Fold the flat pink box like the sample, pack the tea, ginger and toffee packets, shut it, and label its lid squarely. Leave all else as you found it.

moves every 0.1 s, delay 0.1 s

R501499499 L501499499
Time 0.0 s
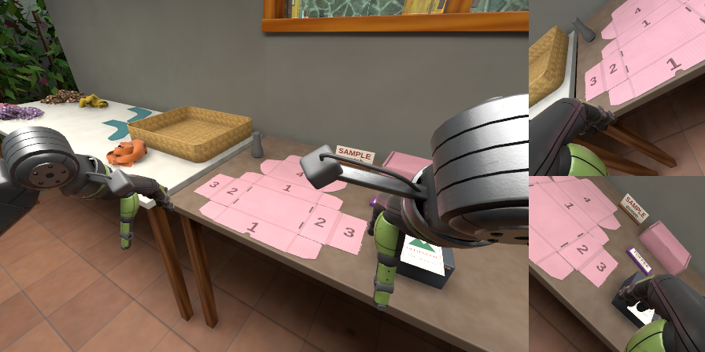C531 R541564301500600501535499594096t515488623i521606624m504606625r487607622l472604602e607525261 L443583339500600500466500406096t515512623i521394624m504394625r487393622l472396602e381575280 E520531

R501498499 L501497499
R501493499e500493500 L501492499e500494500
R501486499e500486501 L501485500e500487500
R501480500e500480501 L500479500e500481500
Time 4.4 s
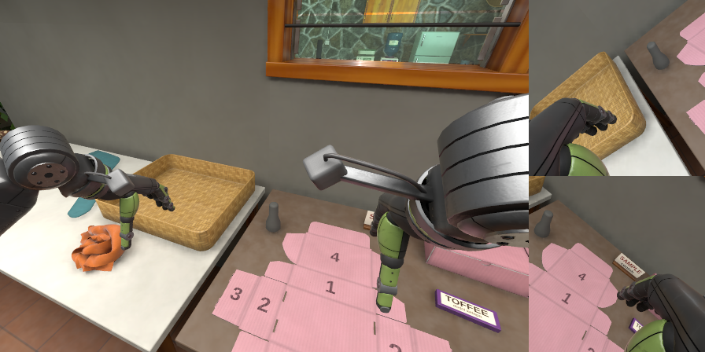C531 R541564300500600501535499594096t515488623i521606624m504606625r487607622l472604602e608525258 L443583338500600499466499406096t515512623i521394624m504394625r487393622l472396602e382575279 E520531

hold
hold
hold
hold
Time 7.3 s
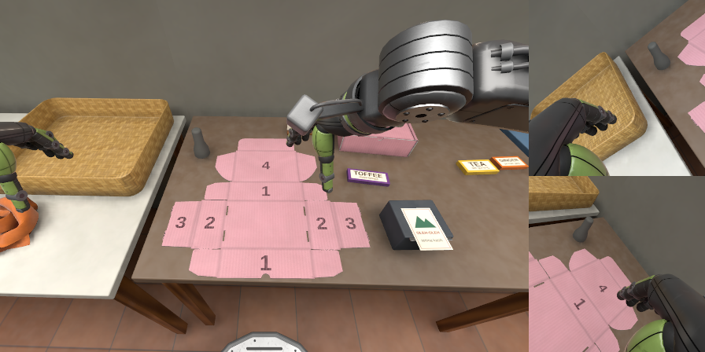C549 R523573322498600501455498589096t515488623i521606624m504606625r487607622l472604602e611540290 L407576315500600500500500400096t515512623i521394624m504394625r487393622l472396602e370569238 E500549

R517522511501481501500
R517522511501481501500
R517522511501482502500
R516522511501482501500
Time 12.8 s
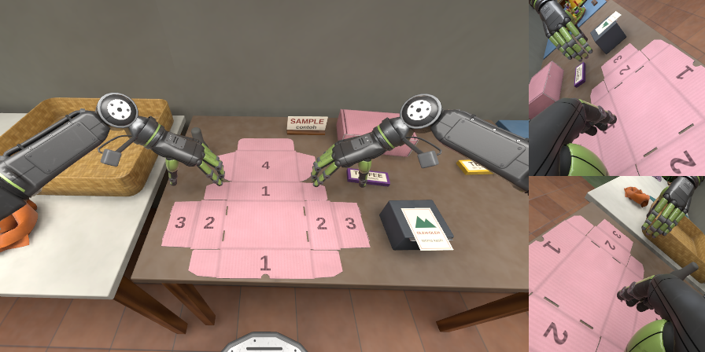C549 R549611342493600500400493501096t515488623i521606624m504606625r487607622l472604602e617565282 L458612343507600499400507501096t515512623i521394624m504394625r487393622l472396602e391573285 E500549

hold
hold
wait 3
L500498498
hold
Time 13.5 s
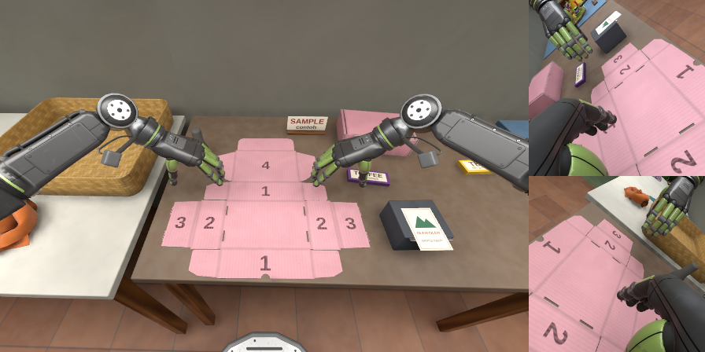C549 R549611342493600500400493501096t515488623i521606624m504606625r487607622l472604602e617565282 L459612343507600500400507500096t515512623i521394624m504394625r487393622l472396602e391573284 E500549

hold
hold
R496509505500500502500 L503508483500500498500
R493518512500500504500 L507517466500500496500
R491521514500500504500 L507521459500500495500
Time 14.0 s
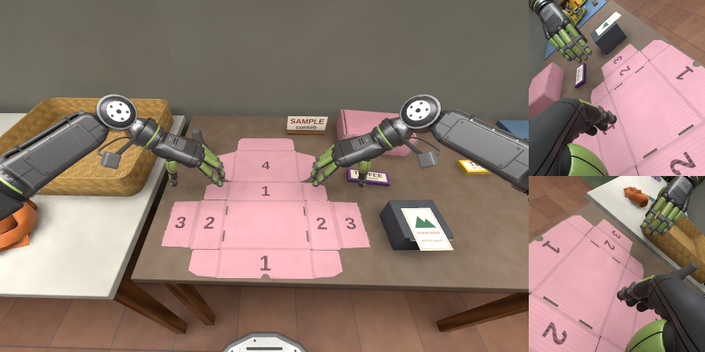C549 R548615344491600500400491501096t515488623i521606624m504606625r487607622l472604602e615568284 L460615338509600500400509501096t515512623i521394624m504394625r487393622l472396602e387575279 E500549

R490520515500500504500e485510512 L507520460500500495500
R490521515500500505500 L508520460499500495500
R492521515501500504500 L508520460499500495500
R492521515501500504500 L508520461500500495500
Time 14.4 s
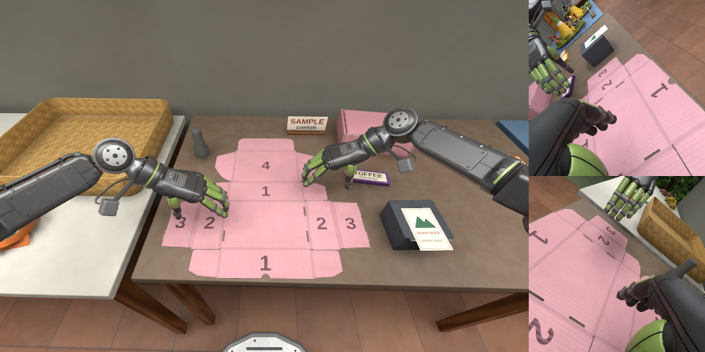C549 R544624351484599499401484501096t515488623i521606624m504606625r487607622l472604602e608573289 L463624321516599500401516500096t515512623i521394624m504394625r487393622l472396602e381579268 E500549

R492519513500500504500 L508518464500500495500
R495512507500500503500 L505511477
hold
hold
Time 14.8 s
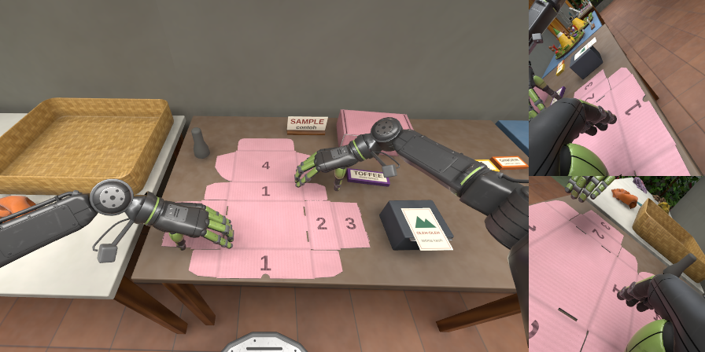C549 R541631356479598499402479500096t515488623i521606624m504606625r487607622l472604602e603577291 L466631309521598500402521500096t515512623i521394624m504394625r487393622l472396602e379579262 E500549

hold
L500499499
hold
R500498499
hold
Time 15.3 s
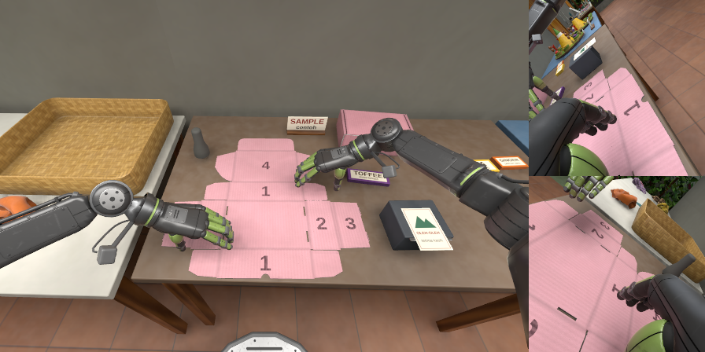C549 R541631356479598500402479500096t515488623i521606624m504606625r487607622l472604602e603577291 L466631309521598500402521500096t515512623i521394624m504394625r487393622l472396602e379579262 E500549

hold
hold
R500514500 L501514499e502504501
R500528500 L501529499e505509502
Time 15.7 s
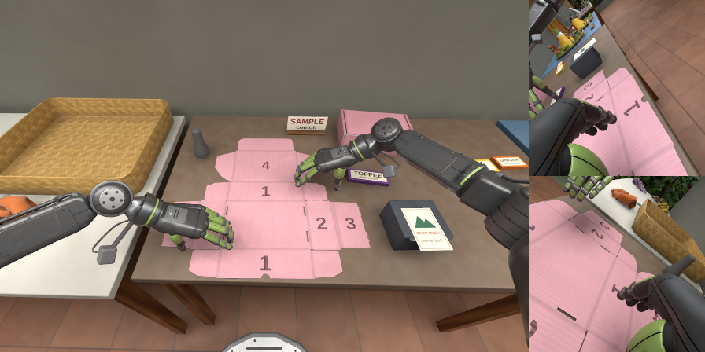C549 R541633356479598500402479500096t515488623i521606624m504606625r487607622l472604602e602578292 L466633309521598500402521500096t515512623i521394624m504394625r487393622l472396602e379580262 E500549

R500528499 L501528499
R500518499501500500500 L500518499
R500508499 L500508499
hold
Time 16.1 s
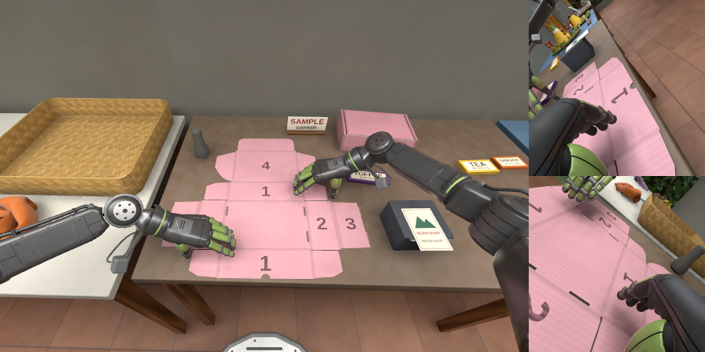C549 R541641356479598500402479500096t516487623i521606624m504606625r487607622l472604602e600582292 L466642309521598500402521500096t515512623i521394624m504394625r487393622l472396602e381583262 E500549

hold
hold
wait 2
Rt499501500 L501499500
hold
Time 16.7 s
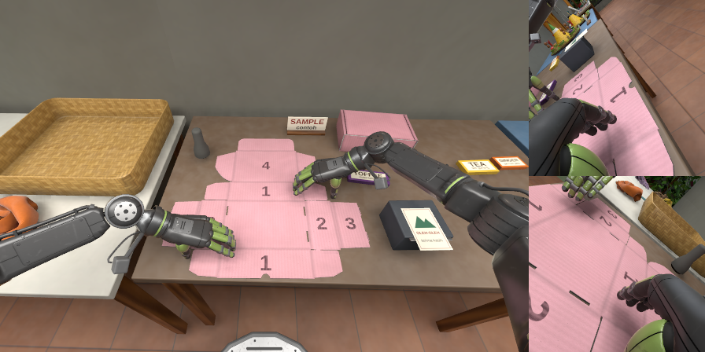C549 R541641357480598500402480500096t516487623i521606624m504606625r487607622l472604602e600582292 L466642309520598500402520500096t515512623i521394624m504394625r487393622l472396602e381584263 E500549

hold
hold
Rt499502501 L501501500
L501503500
L501503499
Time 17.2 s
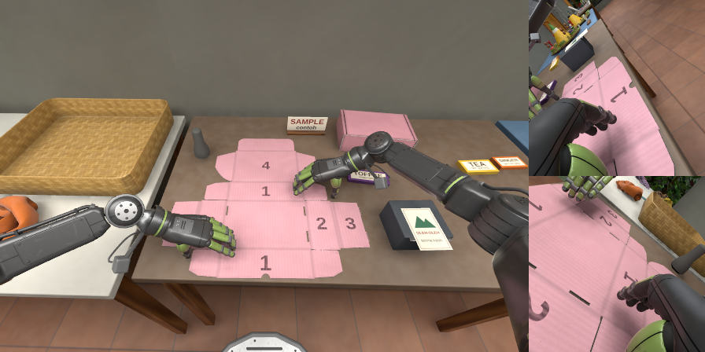C549 R541641357480598500402480500096t516487623i521606624m504606625r487607622l472604602e600582292 L466642310521598500402521500096t515513623i521394624m504394625r487393622l472396602e381584263 E500549

hold
hold
R497501495t499501500 L503500502
R494500491 L506499505
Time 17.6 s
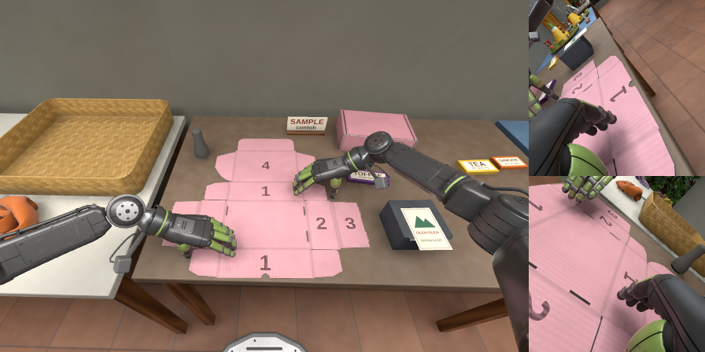C549 R541641357480598500402480500096t515488623i521606624m504606625r487607622l472604602e600582292 L466643310520598500402520500096t516513623i521394624m504394625r487393622l472396602e381584264 E500549

R493500491 L508499506
R493500492t501503501 L505499505
R487500494 L495499502t499498501
R482500496t503504501 L486499501t498497501
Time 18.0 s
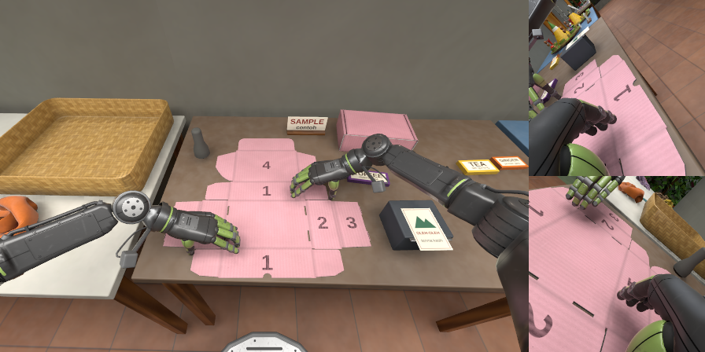C549 R538641354480598501402480500096t512485622i521606624m504606625r487607622l472604602e601583291 L468642312520598499402520500096t516514622i521394624m504394625r487393622l472396602e382585265 E500549

R486500497t503506502 L488499500
Rt504507502 Lt498496501
R497500498t503507502 Lt498496501
Rt504508502 L501500499t498496501
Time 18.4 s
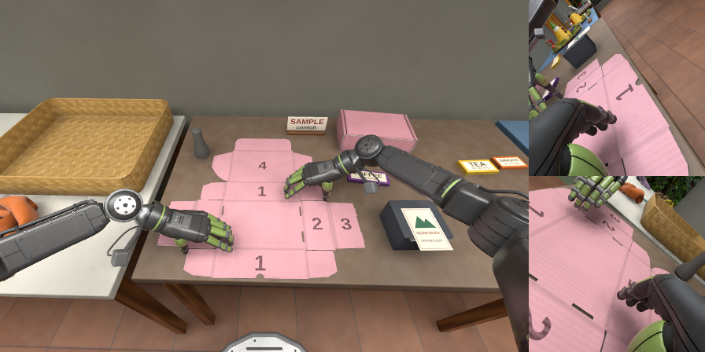C549 R534642354480598501402480500096t514485622i521606624m504606625r487607622l472604602e600583291 L464642312520598500402520500096t516514622i521394624m504394625r487393622l472396602e381584263 E500549

Rt503508502
R498500497t503507502 Lt498495502
Rt503505501 Lt498494502
hold
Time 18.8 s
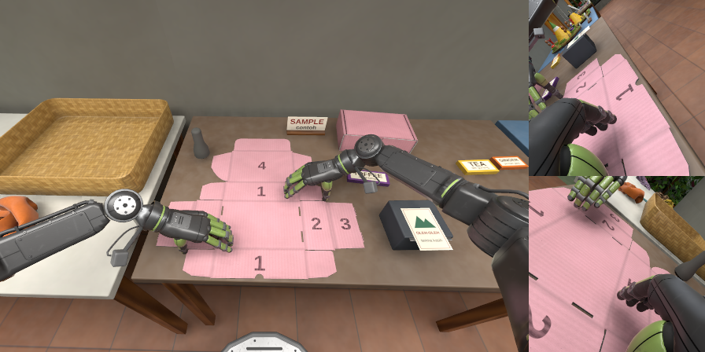C549 R534641354480598501402480500096t514488622i521606624m504606625r487607622l472604602e600583291 L464642312520598500402520500096t515514622i521394624m504394625r487393622l472396602e381584263 E500549

Lt498494502
R498493497e502495501 L500492499t498493502
R499481498 L499481499
R502473499t502501500 L498473499t500498501
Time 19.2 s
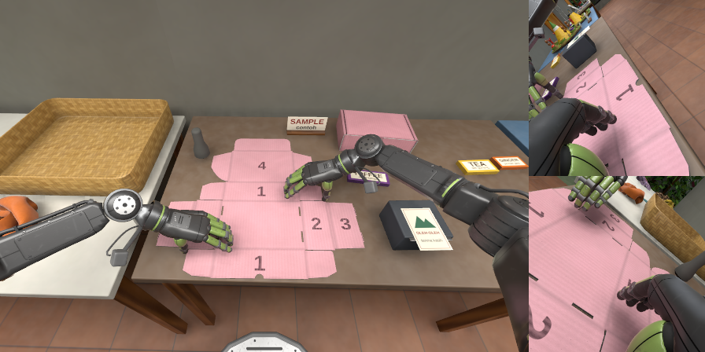C549 R534640353480598500402480500096t517491623i521606624m504606625r487607622l472604602e601581291 L464640312520598500402520500096t513509624i521394624m504394625r487393622l472396602e380582263 E500549

R504470499t499497500 L497470499t501503499
R503477498t498496500 L498478499t502504499
R502489499 L499490499
hold
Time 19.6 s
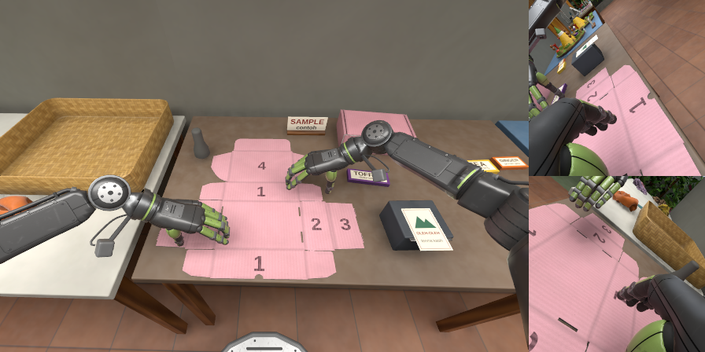C549 R535629353479598500402479500096t516488623i521606624m504606625r487607622l472604602e604577291 L463630312521598500402521500096t515511623i521394624m504394625r487393622l472396602e379579262 E500549

hold
hold
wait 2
R500499498
hold
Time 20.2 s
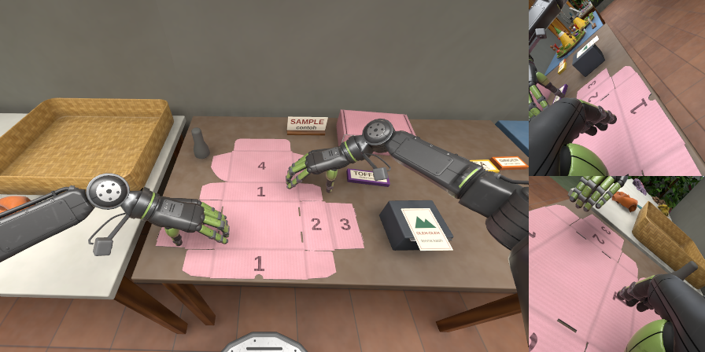C549 R535629353479598500402479500096t516488623i521606624m504606625r487607622l472604602e604577291 L463630312521598500402521500096t515512623i521394624m504394625r487393622l472396602e379579262 E500549

R500500499
hold
R500499499
hold
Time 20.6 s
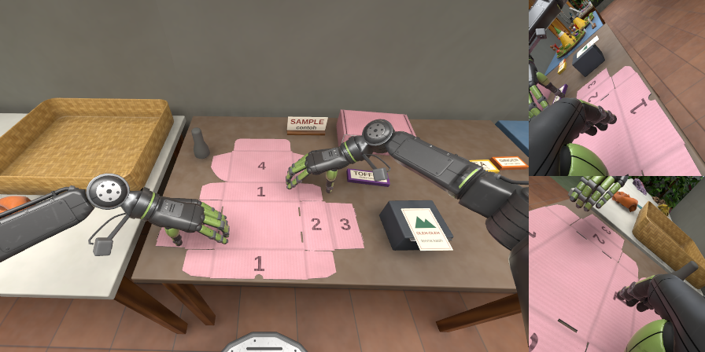C549 R535629353479598500402479500096t516488623i521606624m504606625r487607622l472604602e604577291 L463630312521598500402521500096t515512623i521394624m504394625r487393622l472396602e379579262 E500549

Li499500500m500508500r500502501
Li497500500m500530494r500525500l501510505
Li495500500m501553474r501555484l504540505
Li495500500m502551453r502559458l507562483
Lm502529457r502538446l506551456
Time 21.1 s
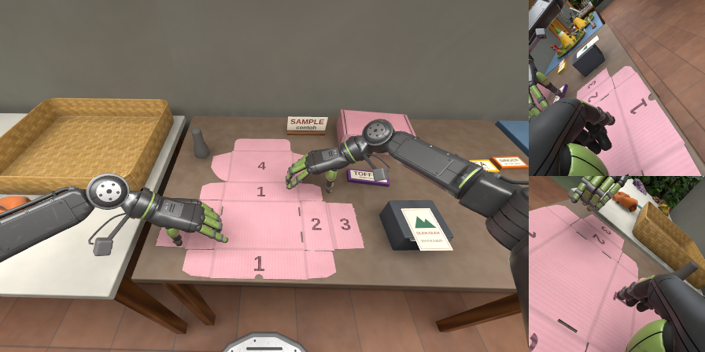C549 R535629353479598500402479500096t516488623i521606624m504606625r487607622l472604602e604577291 L463630312521598500402521500076t515512623i516395624m505448599r488448605l476438606e379579262 E500549

Lm501509476r502512463l503524456
Lm500501492l500502474
Lr500499497l500500494
Lm500500499r500500498l501500498
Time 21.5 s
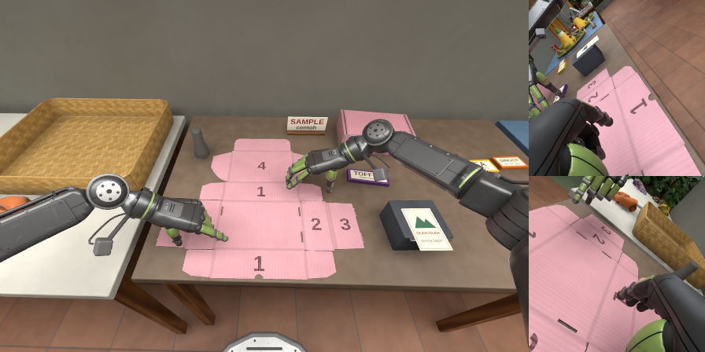C549 R535629353479598500402479500096t516488623i521606624m504606625r487607622l472604602e604577291 L463630312521598500402521500072t515512623i515395624m506456574r490460567l479462562e379579262 E500549

Ll501500498
Ri499500500m500490500r500497501
Ri497500500m500466493r500476499l501488505
Ri495500500m501445471r501442481l504457504
Ri495500500m502451457r502440455l507437480
Rm502474462r503463450l506451456
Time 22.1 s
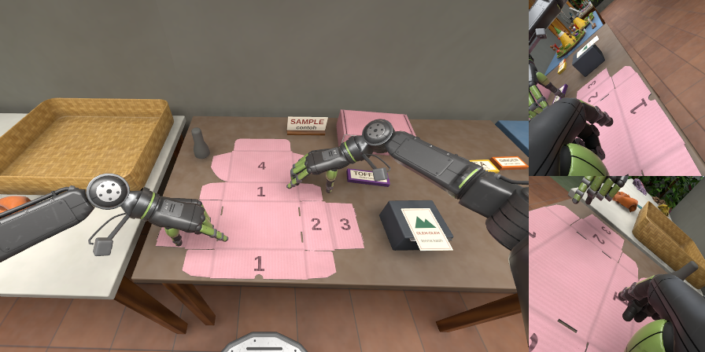C549 R535629353479598500402479500079t515488623i517605624m505559608r488562613l474574609e604577291 L463630312521598500402521500072t515512623i515395624m506456574r490460566l479461560e379579262 E500549

Rm501492480r501489468l502478458
Rm500498493r501499489l500498477
Rm500500495l500501494
Rm500500496r500501495l501501496
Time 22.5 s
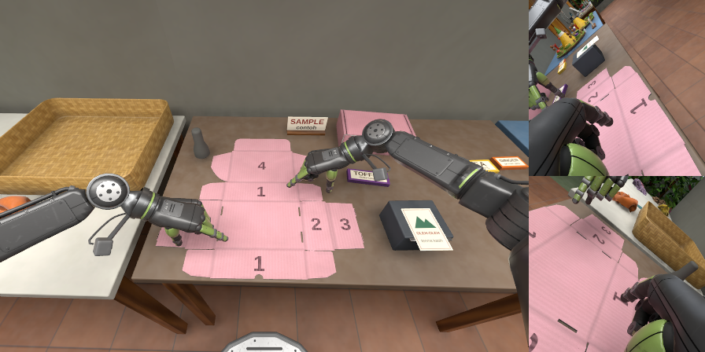C549 R535629353479598500402479500071t515488623i515605624m506543578r490539570l478538563e604577291 L463630312521598500402521500072t515512623i515395624m506456574r490460566l479461560e379579262 E500549

R503501500t500510501i500484501 L500500504t500490501i500516501
R508505503t500512501i500483498 L498502515t500489501i500517498
R512509506t500513501i500485495 L496504524t500487500i500515495
R513510507t500510497i501487483 L496504528t500490496i501513483
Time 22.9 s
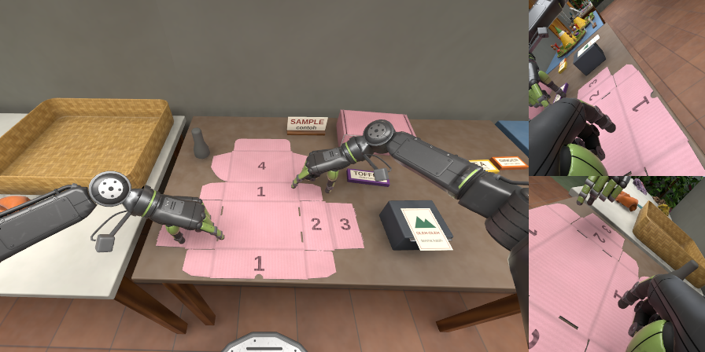C549 R537631354479598500402479500053t515498624i515589623m506543575r490540566l479539560e603578291 L462631317521598500402521500054t515502624i515411623m506456574r490460566l479461560e381581266 E500549

R513509507t500511490i501489485 L496504528t500489490i501511485
R513509506t500513483i501490490 L496505526t500488484i501510490e512504518
R513509506i501492498 L495504526t501490486i501508498
R512509506t501511491i501495500 L495504526t501489492i501505500
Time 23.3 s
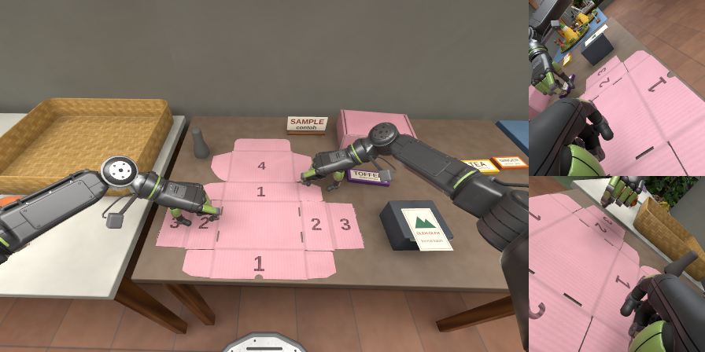C549 R542636357479598500402479500030t516514612i516575608m506543575r490540566l479539560e601580292 L461633329521598499402521500031t516487612i516425608m506456574r490460566l479461560e386583272 E500549

R510507505t500503499i500498499 L496504527t499497499i500502499
R505503502t500509498i501491497m500500498r500500498l500500498 L496504527t500491497i501510496m500500498r500500498l500499498
Rt500503499i500499500m500500499r500500501l500501500 L496504527501501501500t500497499i500501500m500501500r499500500l500499500
Rt501503499r500500501l500500501 L495505526t501497499m500500501r500500501
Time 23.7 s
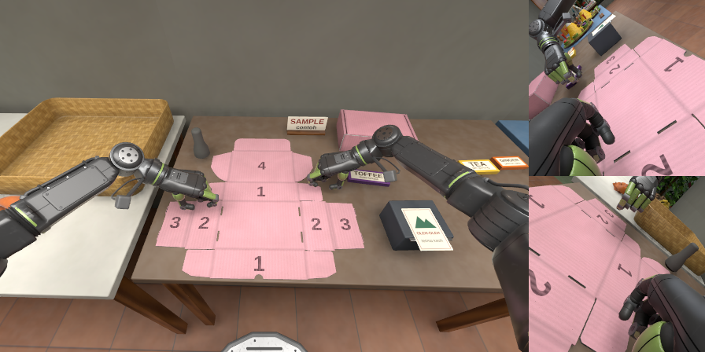C549 R546638359479598500402479500018t516522607i517567606m506543574r490540565l479539559e599581292 L458635341521598499402521500018t516478606i518433606m506456573r490460565l479461559e393585280 E500549

Rt501499500i500501501m500500501r500500501l500500501 L495504527m500500501r500500501l500500501
Rt501500500i500501500 L496504527
Ri500501500 L496504527
Rt500501500 L495504526
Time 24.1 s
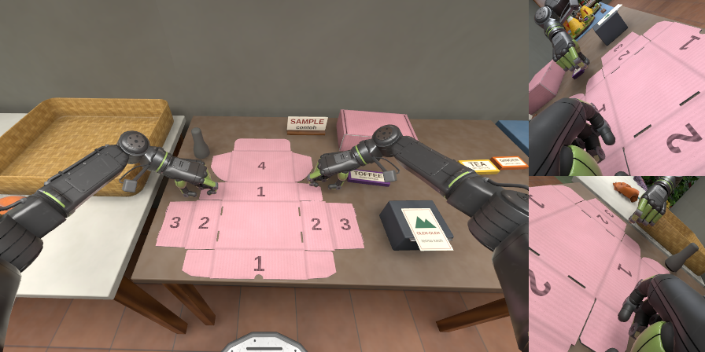C549 R546638359479598500402479500018t517523606i517569607m506543574r490540566l478539560e599581292 L456638355521598499402521501018t517476606i517430608m506456574r490460566l479461560e402586288 E500549

L496502521
L498501510
hold
R500499498
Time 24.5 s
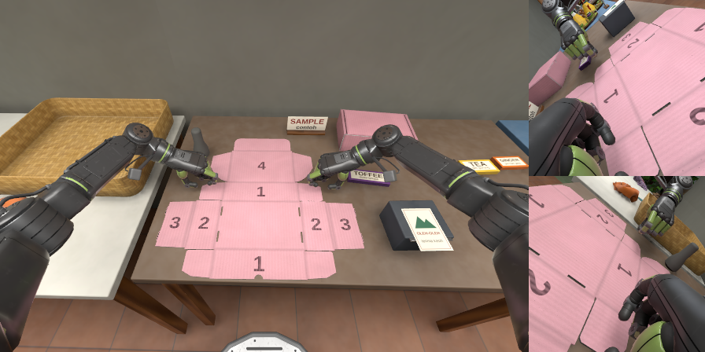C549 R546638359479598500402479500018t517524606i517570607m506543574r490540566l478539560e599581292 L455639360521598499402521501018t517476606i517430608m506456574r490460566l479461560e407585292 E500549

hold
hold
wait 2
L500498498
hold
